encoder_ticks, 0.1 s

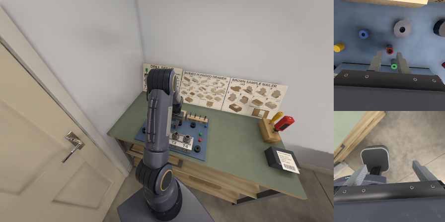R joints 9 4 14 94 -21 85 8, 391 -278 1197, 0 0 -100, 0 -100 0, 110. L joints 21 29 -20 100 -9 41 4, 388 462 929, 0 0 -100, 57 -82 0, 34. Torso joints 581. Base. Head 54 45. Camera 21 66 1597, 42 57 -71, 80 -59 0
2145,2089,2205,3115,1811,3015,2134,110,2282,2377,1815,3187,1944,2509,2089,34,581,0,0,2048,2657,2559

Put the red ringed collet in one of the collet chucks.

2145,2090,2206,3115,1811,3015,2135,110,2283,2382,1815,3189,1945,2500,2090,34,581,0,0,2048,2656,2559
